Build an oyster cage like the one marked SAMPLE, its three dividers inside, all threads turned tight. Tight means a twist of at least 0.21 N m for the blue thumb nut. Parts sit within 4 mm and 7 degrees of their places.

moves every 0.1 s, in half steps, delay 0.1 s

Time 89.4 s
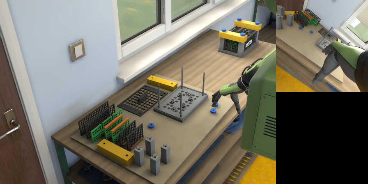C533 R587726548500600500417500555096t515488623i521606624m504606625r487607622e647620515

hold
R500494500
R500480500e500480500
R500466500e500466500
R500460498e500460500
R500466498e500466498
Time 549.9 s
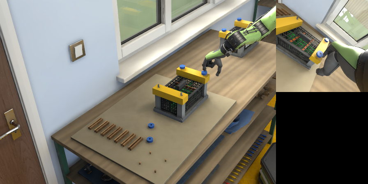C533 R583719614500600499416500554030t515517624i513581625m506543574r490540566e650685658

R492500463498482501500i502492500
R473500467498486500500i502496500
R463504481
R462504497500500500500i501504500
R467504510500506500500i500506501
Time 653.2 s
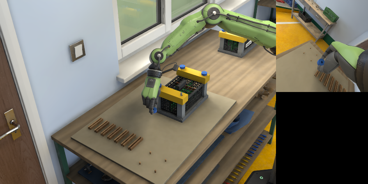C533 R506712533499600500463500407012t515528624i515567625m507545563r490543556e570633587

R500500498
hold
hold
hold
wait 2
B497500500
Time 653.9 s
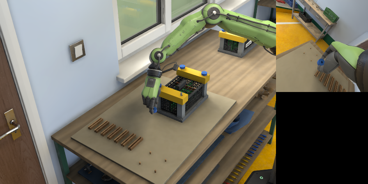C533 R506712533500600500463500407012t515528624i515567625m507545563r490543556e570633587

B487500500
R502498500 B472500500
B458500501
B448500501
B441500502
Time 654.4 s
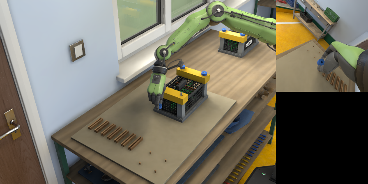C533 R516712545500600500463500407012t515528624i515567625m507545563r490543556e580633599

B437500502
B437500502
B442500501
B451500501
B462500501
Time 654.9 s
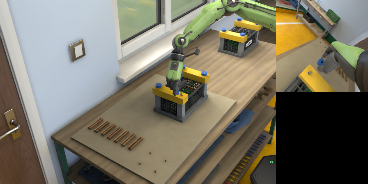C533 R536712569499600499463499407012t515528624i515567625m507545563r490543556e599633622

B476500501
B490500500
hold
hold
hold
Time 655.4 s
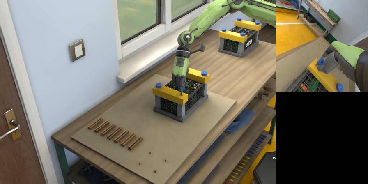C533 R539712572500600500464500407012t515528624i515567625m507545563r490543556e603633627

hold
hold
hold
hold
R500500498
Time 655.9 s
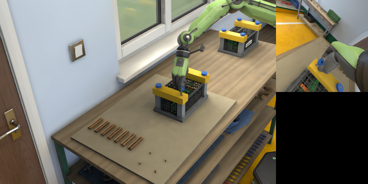C533 R539712573500600500463500407012t515528624i515567625m507545563r490543556e603633627

R500498498500502500500
hold
R499498498
hold
R500500498
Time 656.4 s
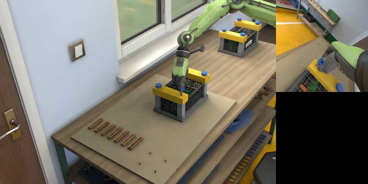C533 R539712572500600500463500407012t515528624i515567625m507545563r490543556e603633626

hold
Rt499509498i502490497
R500500500
R500506500e500506500
R500514500e500514500
R500516500e500516500
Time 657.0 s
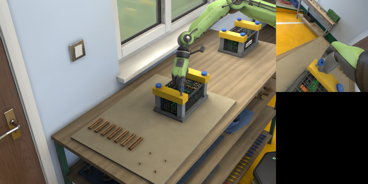C533 R539713572500600500463500407012t513528624i516566624m507545563r490543556e603634626

Rt502510498i501491498
hold
hold
hold
hold
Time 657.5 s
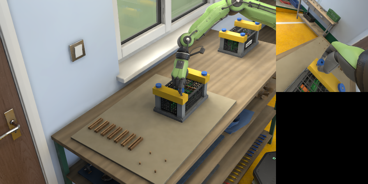C533 R539714572500600500463500407012t514528624i516566625m507545563r490543556e603635626

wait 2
R500502500
R500504500
R500508500e500508500
R500508500e500510500
R500508500e500510500
R500506498e500508500
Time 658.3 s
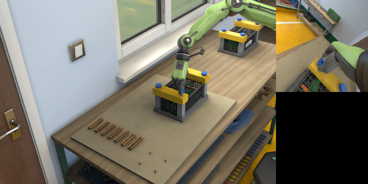C533 R539716572500600500463500407012t514528624i516566625m507545563r490543556e603637626

R500508498e500508500
R500508500e500508500
R500508500e500508500
R500508500
R500506500
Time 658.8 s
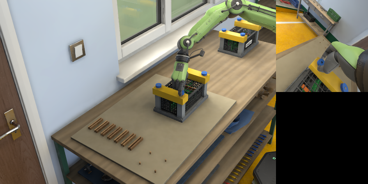C533 R539718572500600500463500407012t515528624i516566625m507545563r490543556e603639626

R500506500
hold
hold
R498500500500500500500
hold
Rt502510498
R500502500
R500500500
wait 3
Rt501508498i500493498
Rt500503499i500497499
